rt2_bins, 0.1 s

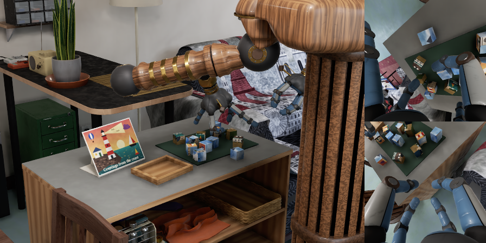R 623 -282 132, 17 62 -77, 22 -78 -58, 51, tips 0 -35 179, 35 0 179, 0 35 179, -35 0 179. L 553 47 121, 3 -42 -91, -46 80 -38, 46, tips 0 33 163, 143 0 160, 0 -33 163, -146 0 157. Base. Camera -1192 1175 857, 84 -44 -33, -47 -88 0

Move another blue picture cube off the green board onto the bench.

0 128 128 128 128 128 128 188 128 128 128 128 128 128 128 128 128 128 128 128 134 129 132 122 109 105 195 128 128 128 128 128 128 128 128 128 128 128 128 128 128 128
